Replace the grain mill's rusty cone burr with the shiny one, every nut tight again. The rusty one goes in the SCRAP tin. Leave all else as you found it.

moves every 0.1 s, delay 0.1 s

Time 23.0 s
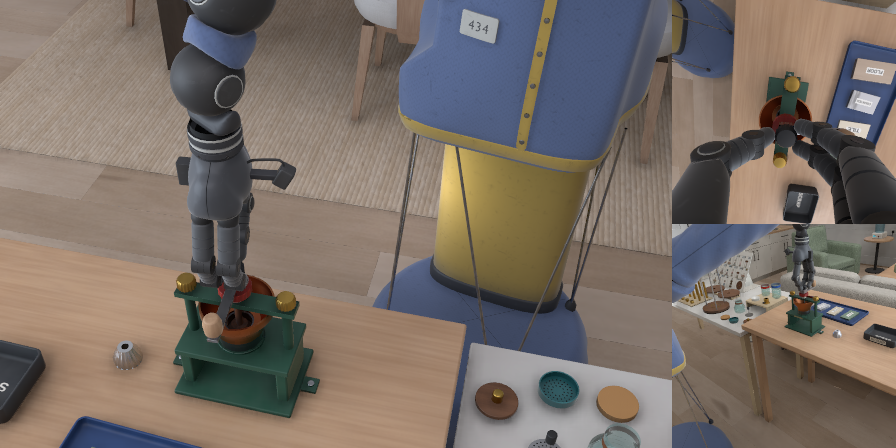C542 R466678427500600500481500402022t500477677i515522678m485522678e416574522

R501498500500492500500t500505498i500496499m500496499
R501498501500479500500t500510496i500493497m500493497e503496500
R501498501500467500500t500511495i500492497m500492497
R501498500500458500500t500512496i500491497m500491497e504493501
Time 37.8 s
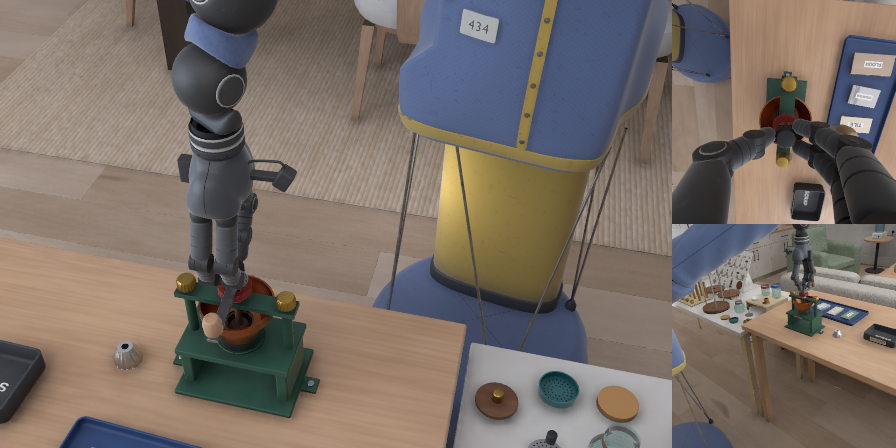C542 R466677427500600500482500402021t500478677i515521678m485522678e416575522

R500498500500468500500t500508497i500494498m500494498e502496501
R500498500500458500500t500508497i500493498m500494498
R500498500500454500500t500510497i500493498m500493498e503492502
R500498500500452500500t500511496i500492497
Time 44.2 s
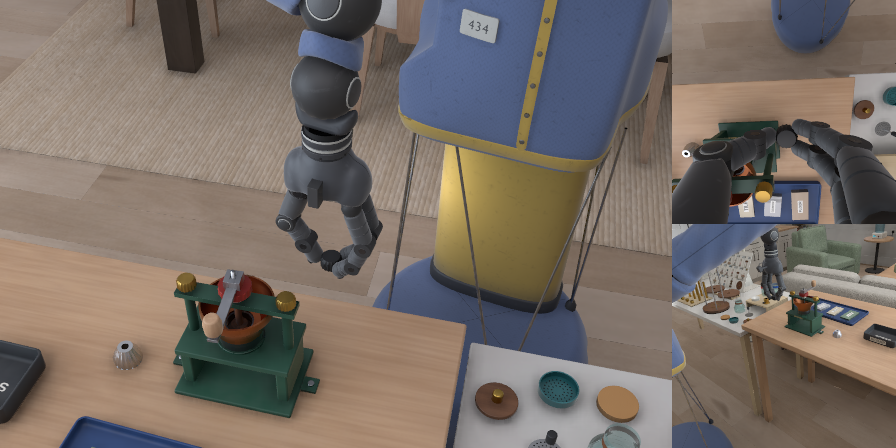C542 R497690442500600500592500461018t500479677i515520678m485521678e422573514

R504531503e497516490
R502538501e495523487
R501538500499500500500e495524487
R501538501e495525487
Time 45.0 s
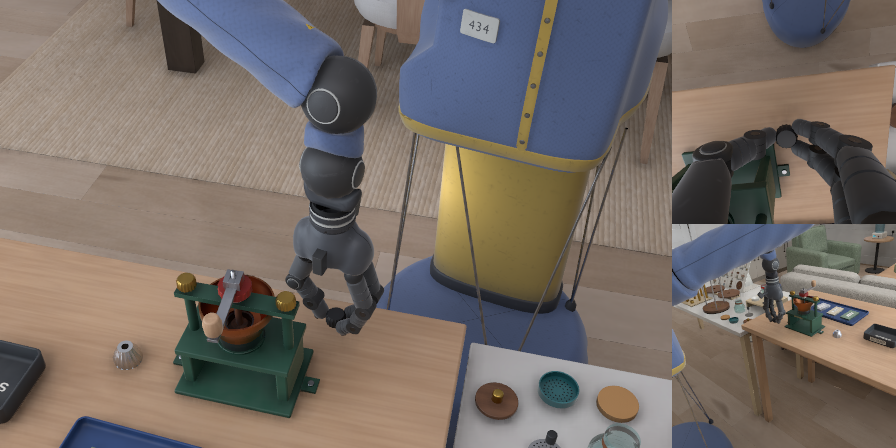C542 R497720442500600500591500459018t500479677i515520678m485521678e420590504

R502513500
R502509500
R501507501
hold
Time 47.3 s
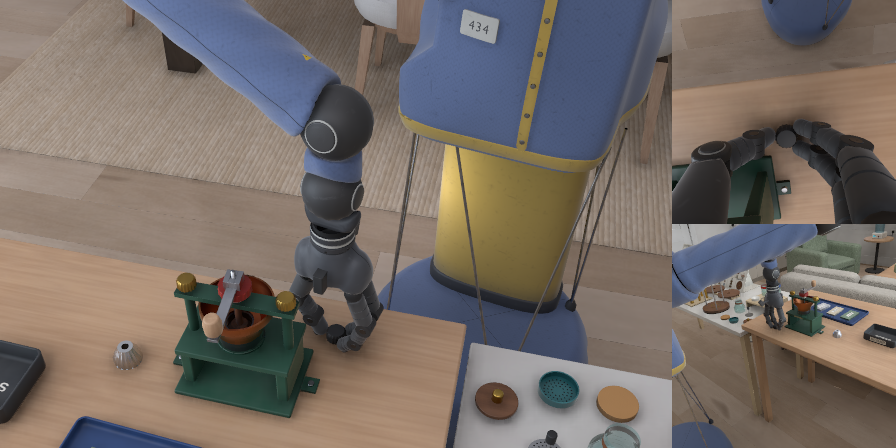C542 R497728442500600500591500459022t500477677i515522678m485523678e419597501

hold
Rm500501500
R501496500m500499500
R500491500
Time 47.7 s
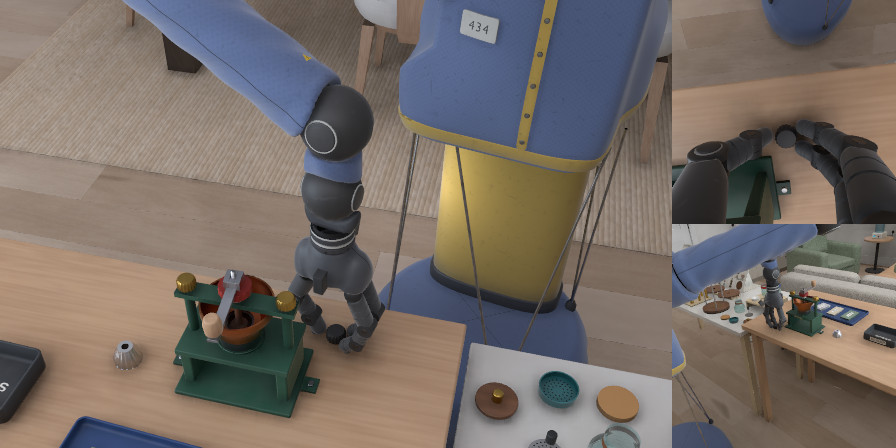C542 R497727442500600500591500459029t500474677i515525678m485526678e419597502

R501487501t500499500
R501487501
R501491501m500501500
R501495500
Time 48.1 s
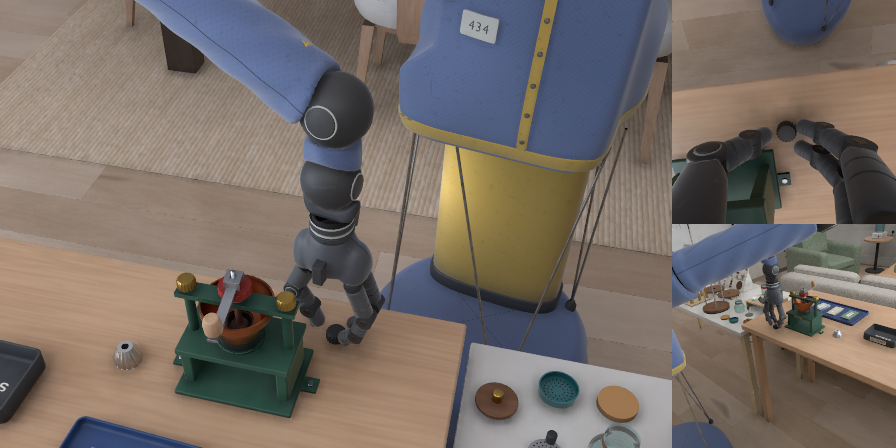C542 R497723442500600499591500459029t500473677i515525678m485525678e419595503

hold
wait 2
Rt500497501i500504501m500503501
Rt500481505i500519504m500519505
Rt500462506i500536505m500539506
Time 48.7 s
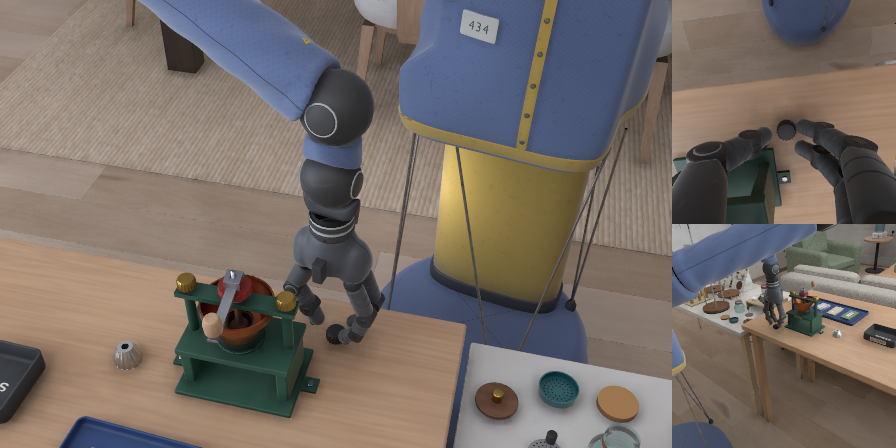C542 R497723442500600500591500459031t500473677i515526678m485526678e419594503

Rt500446500i500554500m500556500
Rt500453495i500549495
Rt500471494i500532494m500530494
Rt500486496
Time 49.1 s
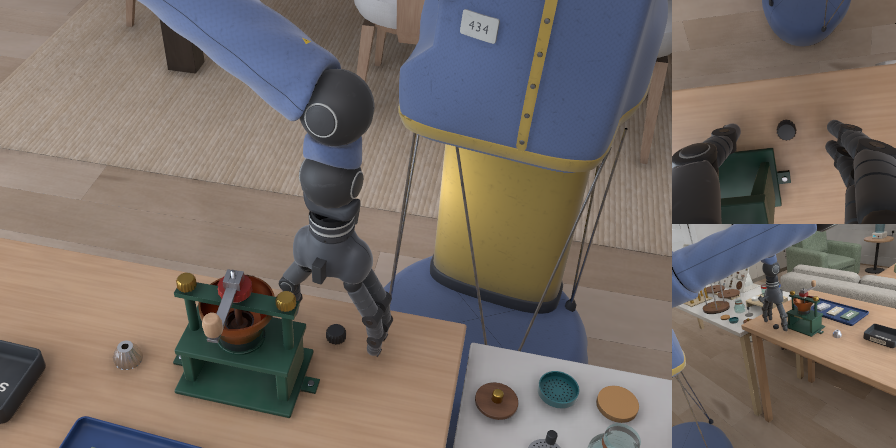C542 R497723442500600500591500459133t500421681i515576682m485577682e419594503

hold
hold
R501488501t500508500i500491500m500492500
R501476501t500512500i500488500m500488500
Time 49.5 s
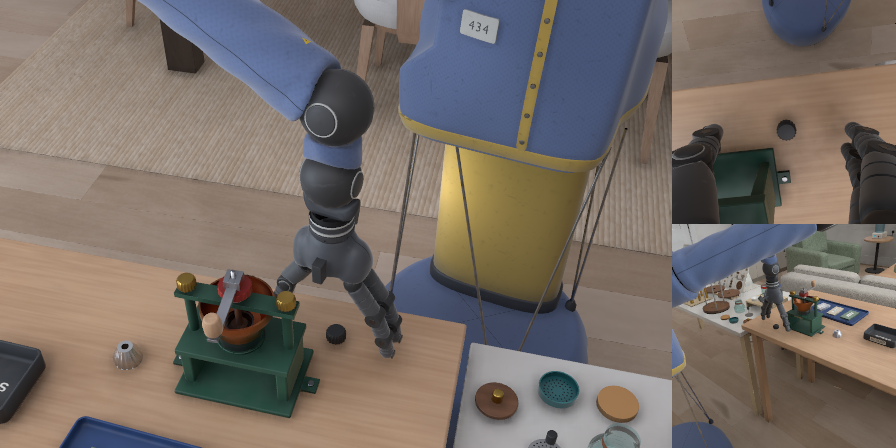C542 R497723442500600500591500459152t500408677i515590678m485590678e419594503

R502465501t500511500i500488500e502479511
R502458500t500509499i500489499m500491499
R502455500t500507500i500489500m500490500
R501455500t500507500i500488500m500490500
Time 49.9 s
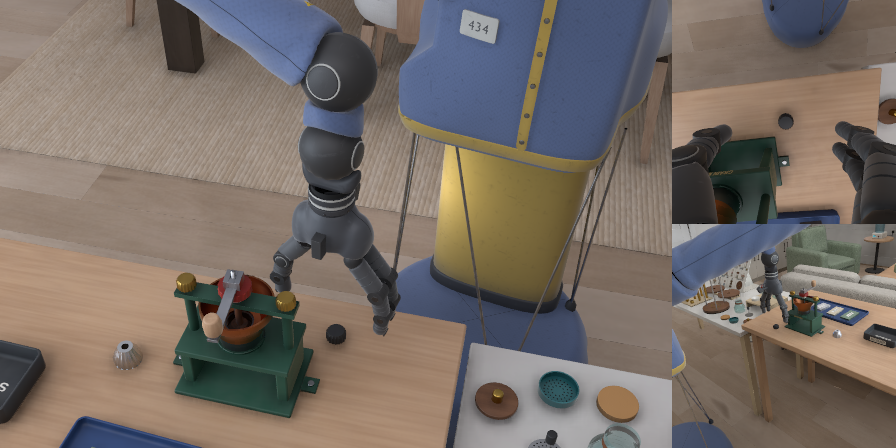C542 R497709442500600499591500459133t500421677i515575678m485577679e419586508

R500455500t500507500i500488500m500489500e505476514
R501455500t500507500i500488500m500490500e507472515
R500458500t500507500i500488500m500490500e512465517
R498464499t500508499i500488500m500489499e512467517
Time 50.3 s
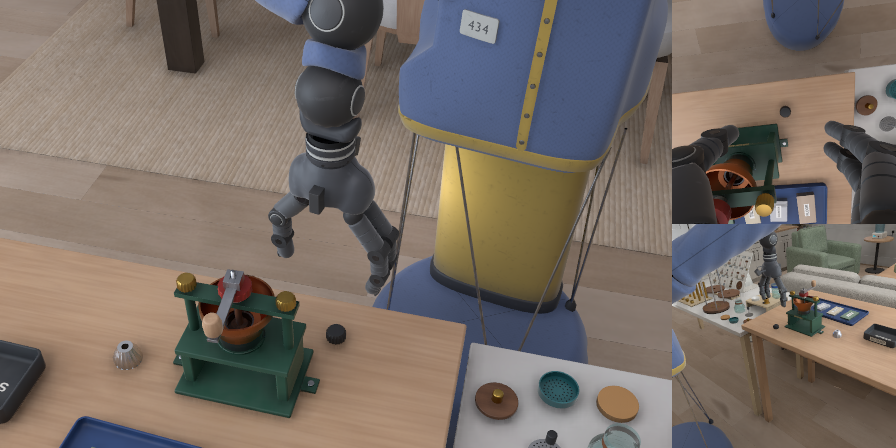C542 R497690442500600499591499459110t500430677i515561678m485564679e421575515

R496472497501499500500t500508500i500488499m500489500
R494482496501498500500t500509500i500488494m500489500
R492487496500498500500t500509500i500488488m500488494
R491489496500498501500t500509500i500487484m500488490
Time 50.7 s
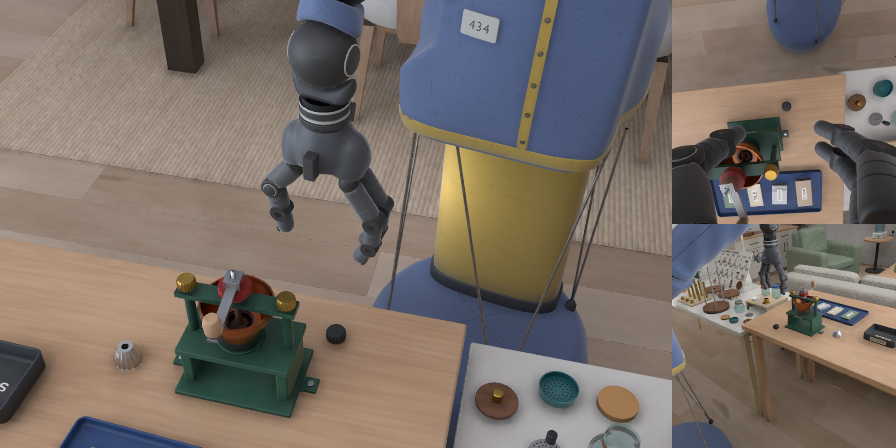C542 R494677441500600500592500461084t500440677i515544675m485550678e424564521

R491489496500498501500t500509500i500489488m500487484
R491490494500498500500t500511494i500490493m500488487
R490491494500498500500t500512490i500491498m500489492
R489493494500498500500t500512485i500494499m500490496
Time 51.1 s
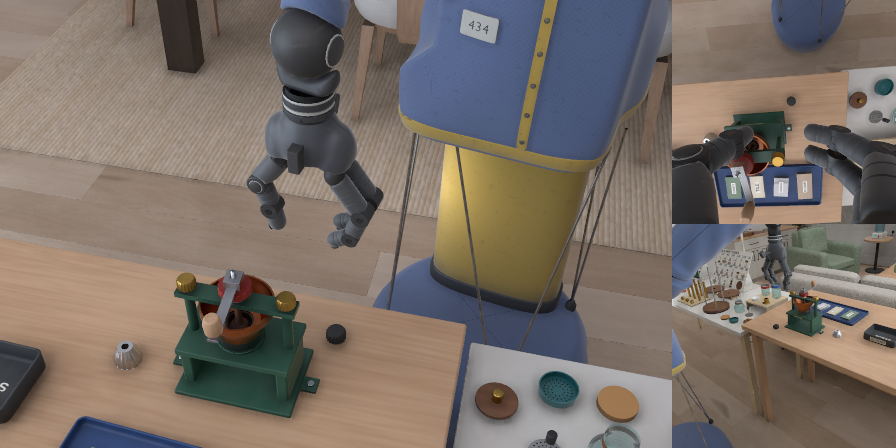C542 R490673438500600500593500464056t500453674i515530661m485533662e424563523

R488493494500498501500t500512487i500495500m500494499e500496504
R488494494500498501500t500510491m500495500e505489506
R489495494500498500500t500508496m500497500e508485507
R488496494500498500500t500506499e505491505
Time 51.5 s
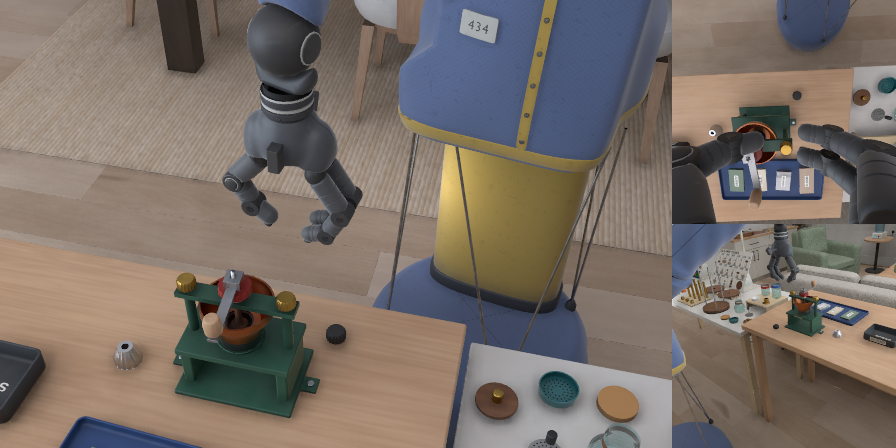C542 R484671436500600500594500467035t500468659i515524660m485525660e426559525

R487496493499498501500t500505500e500498503
R487497493499498501500t500504500e498502501
R488497493500498500500e498502500
R489497494500498500500
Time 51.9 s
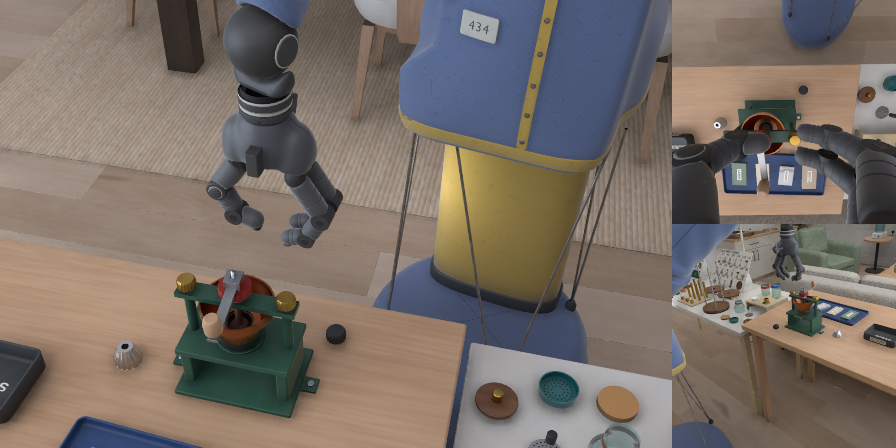C542 R478670432500600500595500470028t500473658i515524660m485524660e426558526

R488497494500498501500
R488496494500498501500
R488496494500498500500
R488497493499498500500
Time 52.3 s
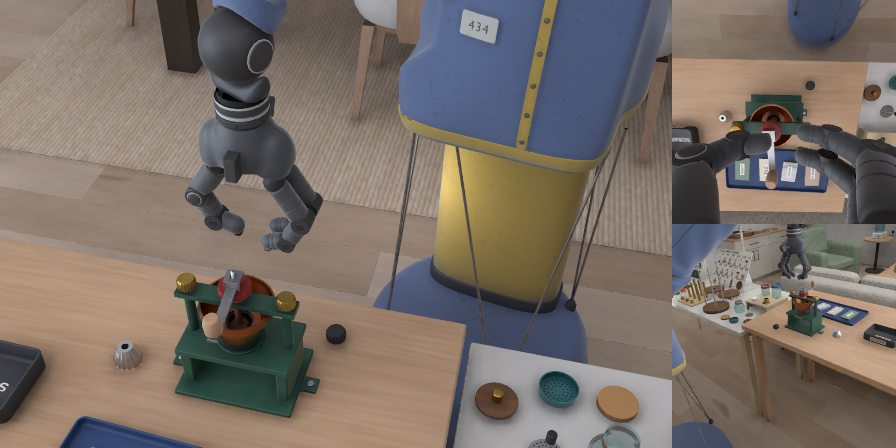C542 R472669430500600500596500473027t500474658i515524660m485524660e426558526

R488499494499498500500
R489502494500498501500
R492509496
R497517498
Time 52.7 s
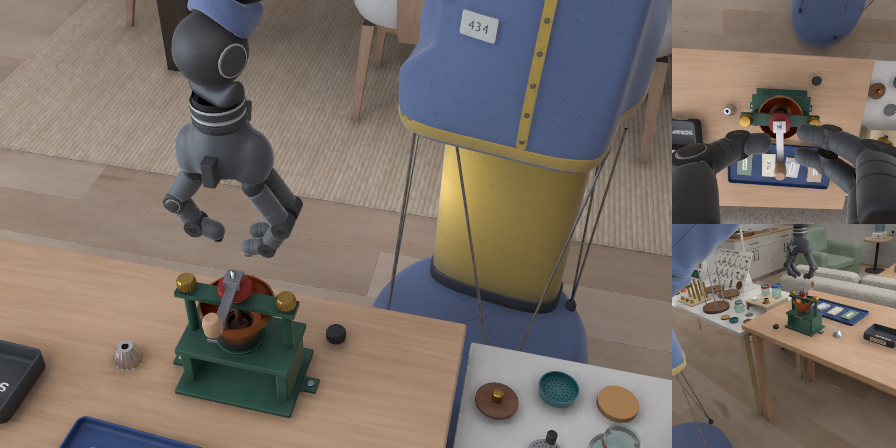C542 R467670427500600500597500476027t500474658i515524660m485524660e425560525

R499520500
R501516500e491516495
R502508501e493512497
Re496506499
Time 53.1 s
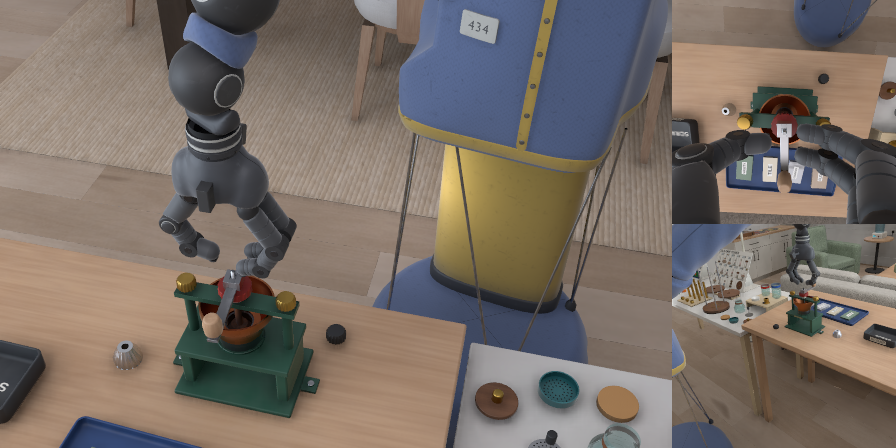C542 R466678426500600500597500476027t500474658i515524660m485524660e423565523

hold
hold
hold
R501499500
hold
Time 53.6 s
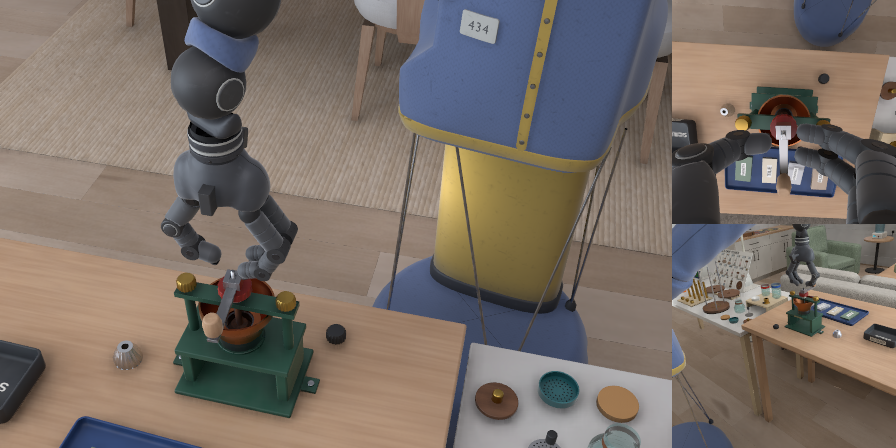C542 R466678426500600500597500476027t500474658i515524660m485524660e422565523

hold
R502499500
hold
hold
R501498500
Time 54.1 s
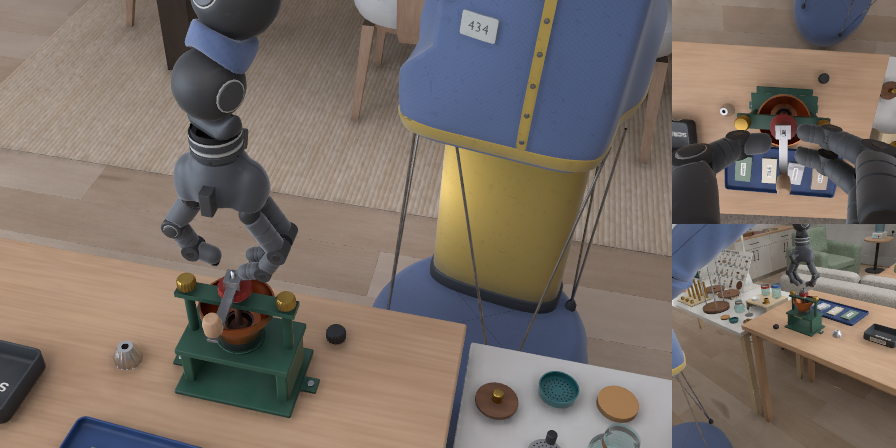C542 R466679426500600500597500476027t500474658i515524660m485524660e423565523

hold
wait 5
R501505501
R501511502
R501514502
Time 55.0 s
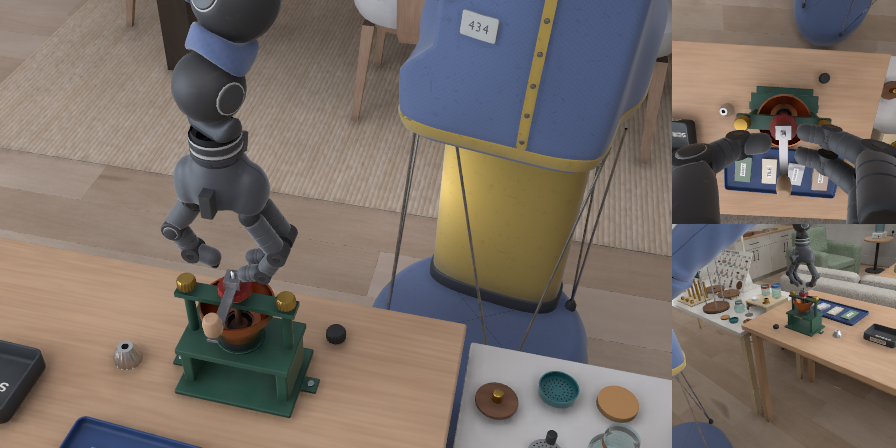C542 R466681426500600500597500476027t500474658i515524660m485524660e422566522

R502513501
R502511501
R501508501e498505498
R501504501e498503499
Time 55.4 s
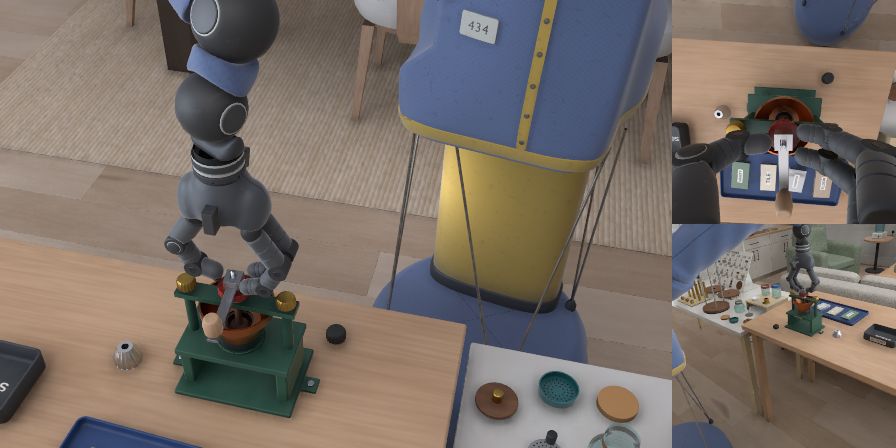C542 R466687426500600500597500476027t500474658i515524660m485524660e421569521

Re498502499
hold
Rt500503500i500495500m500496500
Rt500511500i500489500m500489500
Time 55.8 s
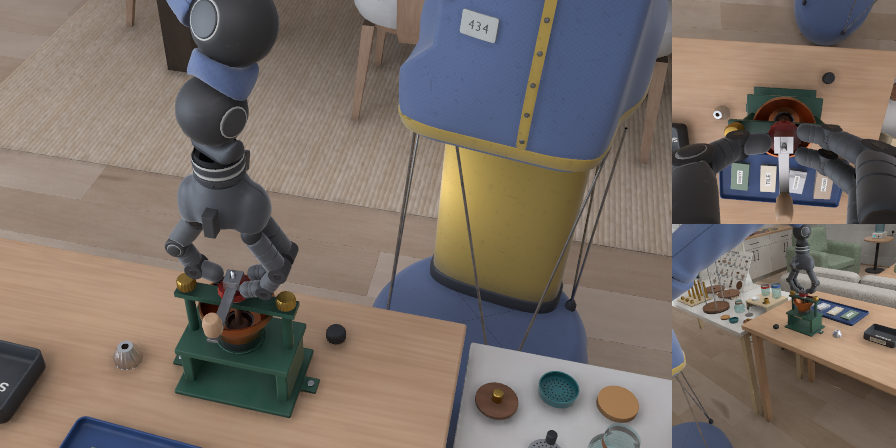C542 R466687426500600500597500476027t500474658i515524660m485524660e421569521

Rt500504500i500497500m500496500
Rt500502499i500498499m500498499
Rt500504496i500496496m500496496
Rt500509494i500492495m500492495
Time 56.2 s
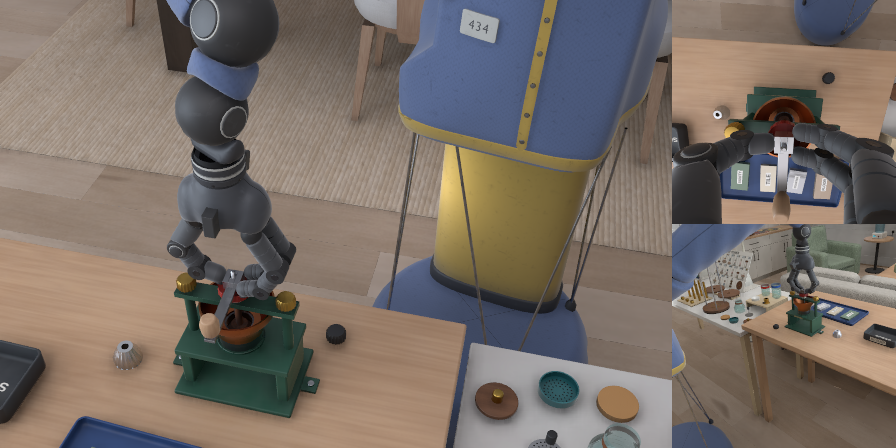C542 R466687426500600500597500476018t500479658i515519660m485519660e421569521

hold
Rt500509496i500492497m500492497
Rt500506498i500494498m500493498
hold
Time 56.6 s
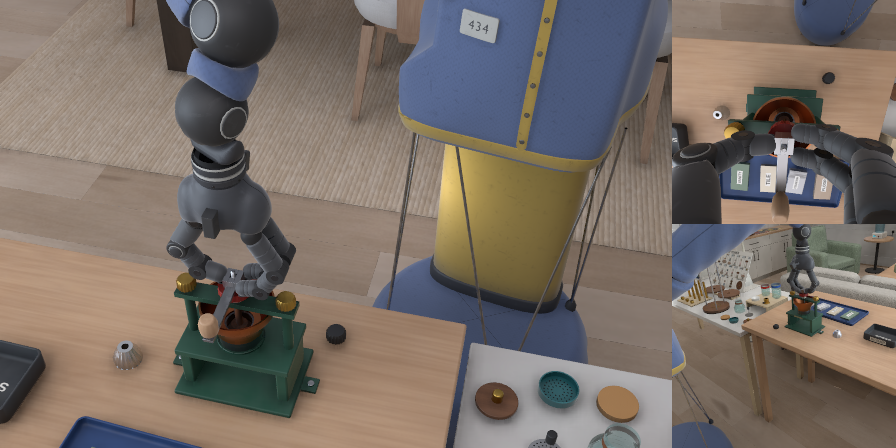C542 R466687426500600500597500476015t500480657i515518659m485519659e421569521

hold
R501490500
R501481500
R502472500
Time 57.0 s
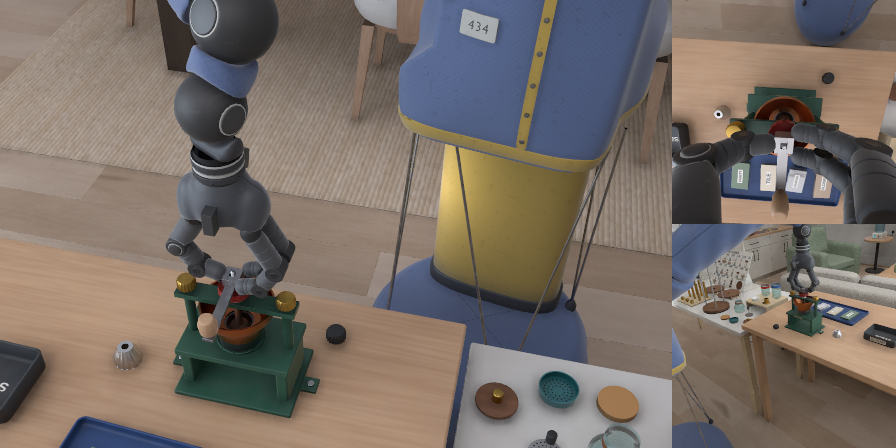C542 R466684426500600500597500476016t500480658i515517659m485519660e421567522

R503469500i500495498e506487507
R508472498500501500500t500507497i500494498m500493496e508488502
R514478495500503500500t500508496m500492495e510491496
R526488490500507500500t500510495i500493497m500491495e512496485
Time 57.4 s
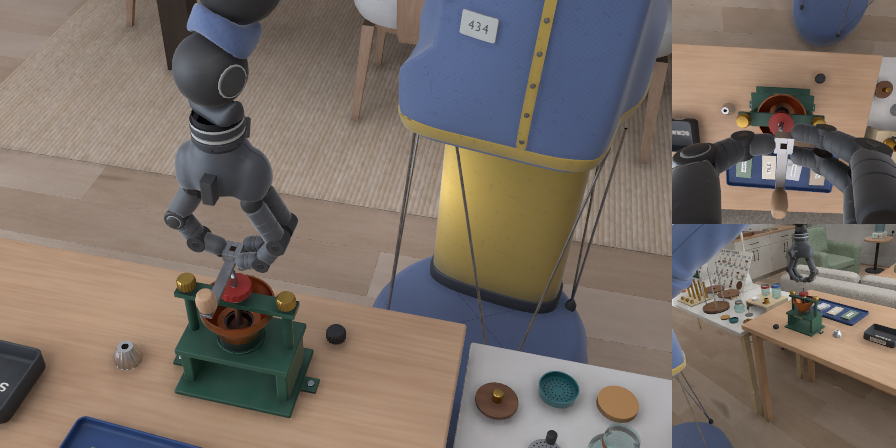C542 R469672425500600500596500474016t500480658i515517659m485518660e425562523

R536496486500510500500i500492497e515500477
R544500483500512500500t500511495i500491497m500490495e519502470
R548502482500513500500e521504468
R549506483500513500500e521507466
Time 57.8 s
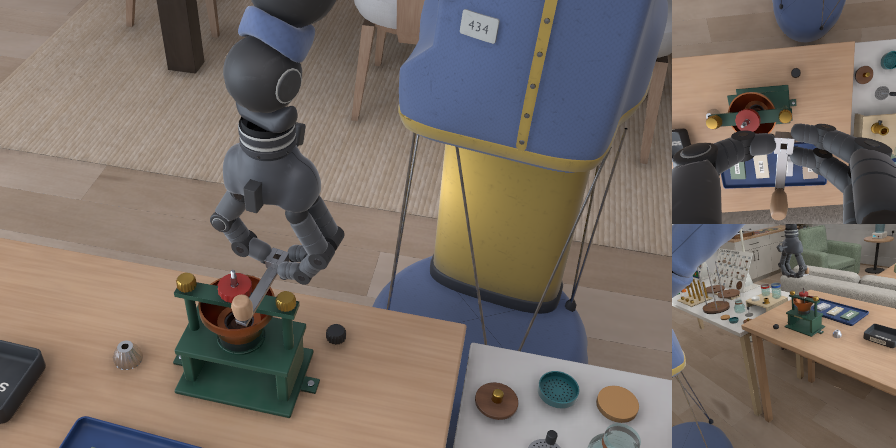C542 R486672418500600500590500457015t500480657i515517660m485518660e434561511

R547512483500513500500e520511466
R543516484499513500500e518514468
R538520486499512500500e515517470
R530527490499512500500e509521473
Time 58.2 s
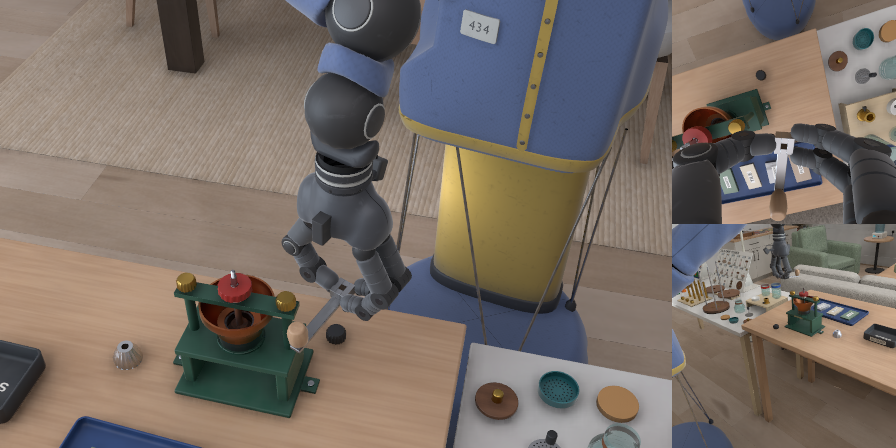C542 R503678412499600501582501442015t500480658i515517660m485518660e441564500

R522536493499512500500e504526475
R517543494499512499500e500530477
R514547495499513499500e499533478
R510549497499514500500e499535479
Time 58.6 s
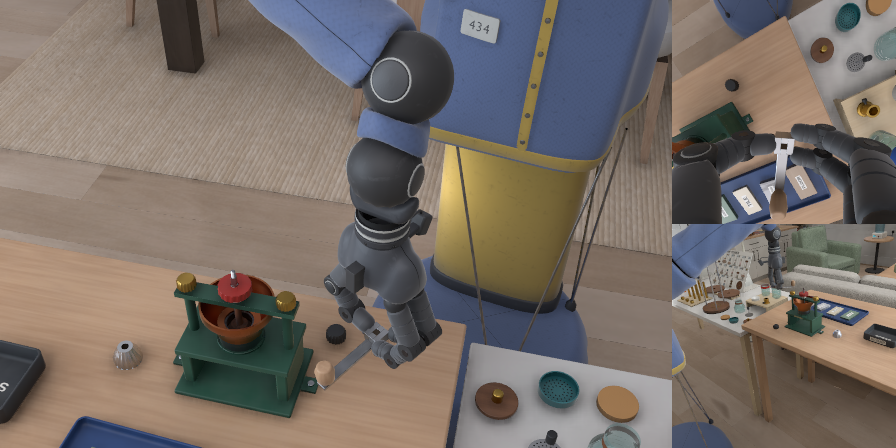C542 R512698408500600500568500427015t500480658i515517660m485518660e445577486

R508550499499513500500e497537481
R506548499499512500500e497536483
R505545499499510500500e498533485
R504539500500506500500e499529487
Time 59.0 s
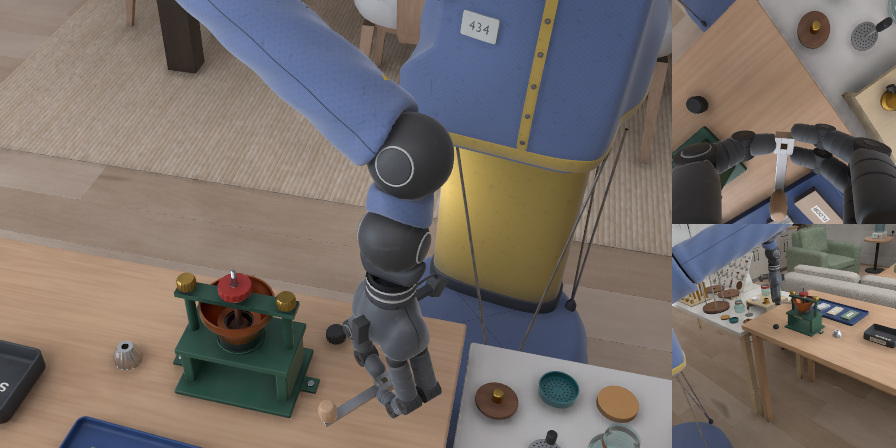C542 R515720407500600500553500415015t500480658i515517660m485518660e445592479

R502532501e499524490
R501522501499500500500e499517494
R501514500
R501508501
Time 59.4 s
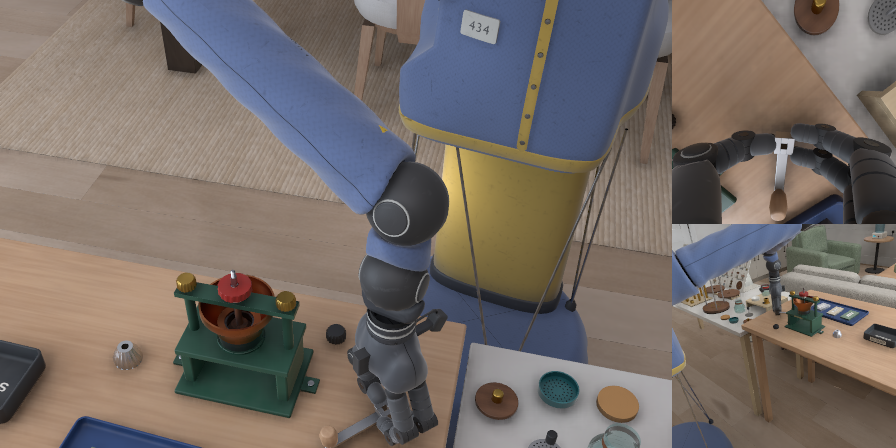C542 R515730407500600500552500414015t500480658i515517660m485518660e445598476

R501506501
R500503500
hold
hold
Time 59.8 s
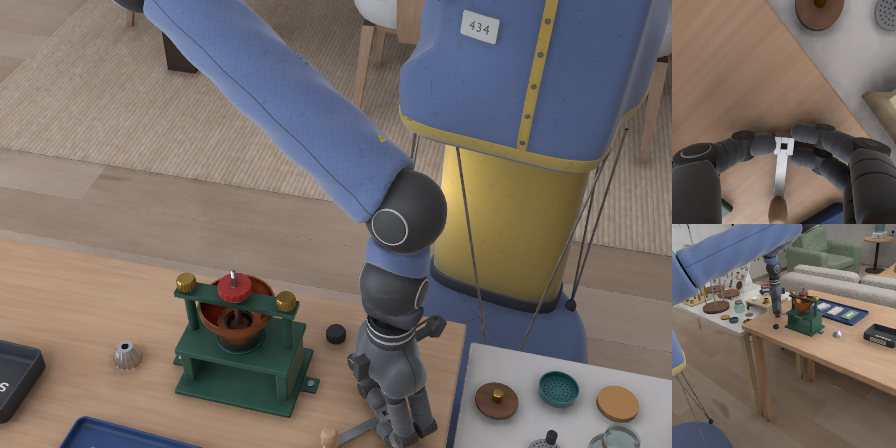C542 R515733407500600500552500415015t500480658i515517660m485518659e444600475

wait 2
Rt500505498i500495498m500495498
Rt500501500i500499500m500499500
Rt500498500i500501500m500501500
Rt500498500i500503500m500503500
Rt500497499i500504500m500504500
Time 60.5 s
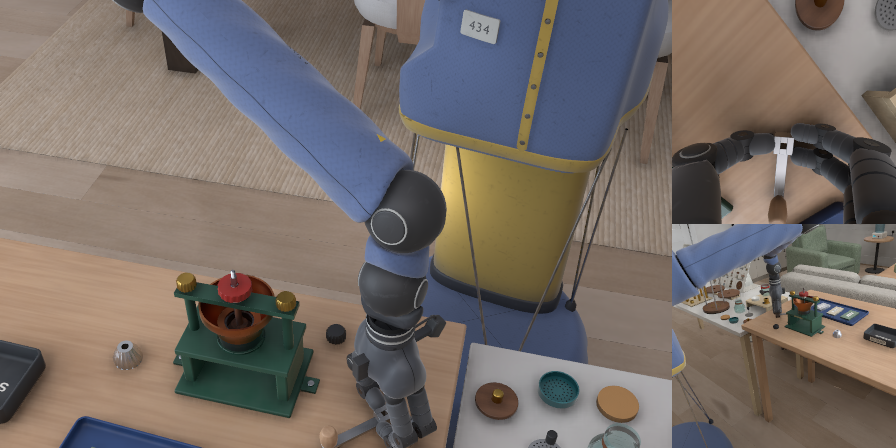C542 R515733407500600500552500415017t500479658i515517660m485519660e444600475

Rt500497500i500505500m500504500
Rt500497499i500505500m500502500
Rt500499500
R502498501i500503501
